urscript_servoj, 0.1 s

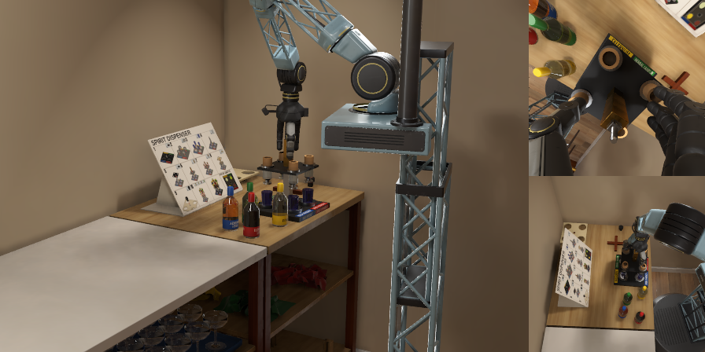R joints 2 47 -49 129 -110 -37 146, 421 -337 230, 2 0 -100, 32 -95 0, 107, tips 0 -66 177, 30 70 179, 0 64 180, -30 69 179. Torso joints 706. Base. Camera -311 2367 827, 28 -93 -24, -96 -29 1
servoj([0.0337, 0.8222, -0.8635, 2.2548, -1.9239, -0.6527, 2.5535])
rq_move(76)
set_thumb([0.000, -0.066, 0.177])
set_index([0.030, 0.070, 0.179])
set_middle([0.000, 0.064, 0.180])
set_ring([-0.030, 0.069, 0.179])
set_torso([0.706])
set_base([0.000, 0.000, 0.0000])

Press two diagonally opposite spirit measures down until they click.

servoj([0.0416, 0.7996, -0.8479, 2.2491, -1.9810, -0.6389, 2.3608])
rq_move(66)
set_thumb([0.000, -0.071, 0.175])
set_index([0.030, 0.070, 0.178])
set_middle([0.000, 0.068, 0.178])
set_ring([-0.030, 0.069, 0.178])
set_torso([0.707])
set_base([0.000, 0.000, 0.0002])
